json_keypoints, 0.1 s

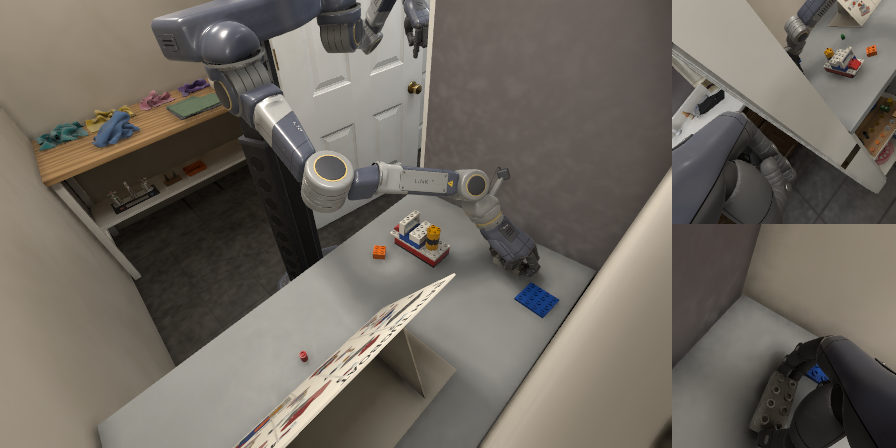R 683 -98 23, 6 18 -98, 95 -30 0, 57, tips 15 10 125, 23 82 125, 6 82 125, -10 40 59, -21 40 53. L 282 301 349, 1 0 -100, -77 64 0, 0, tips 21 -44 80, 17 -48 125, 6 -43 75, -10 -41 66, -23 -38 59. Base. Camera 649 -700 651, -45 58 -67, 85 51 -13
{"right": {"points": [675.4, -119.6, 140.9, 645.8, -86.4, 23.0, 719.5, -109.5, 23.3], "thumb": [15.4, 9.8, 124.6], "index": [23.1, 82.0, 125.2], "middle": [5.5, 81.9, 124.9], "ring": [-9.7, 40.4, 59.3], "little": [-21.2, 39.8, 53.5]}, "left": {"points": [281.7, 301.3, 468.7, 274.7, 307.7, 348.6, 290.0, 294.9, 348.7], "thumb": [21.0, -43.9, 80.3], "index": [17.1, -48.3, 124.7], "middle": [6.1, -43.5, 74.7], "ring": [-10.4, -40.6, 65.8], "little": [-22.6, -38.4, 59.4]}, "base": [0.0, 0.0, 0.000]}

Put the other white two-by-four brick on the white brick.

{"right": {"points": [674.3, -120.4, 164.2, 650.9, -90.1, 46.3, 711.0, -107.1, 46.5], "thumb": [18.9, 52.4, 113.4], "index": [21.6, 59.1, 121.2], "middle": [5.2, 60.2, 119.0], "ring": [-9.8, 41.5, 57.2], "little": [-20.9, 40.0, 52.0]}, "left": {"points": [281.7, 301.4, 468.6, 274.7, 307.8, 348.6, 290.0, 295.0, 348.7], "thumb": [21.8, -44.7, 80.7], "index": [16.9, -48.3, 125.0], "middle": [6.0, -43.2, 74.8], "ring": [-10.4, -40.4, 66.1], "little": [-22.5, -38.4, 59.3]}, "base": [0.1, 0.1, 0.000]}
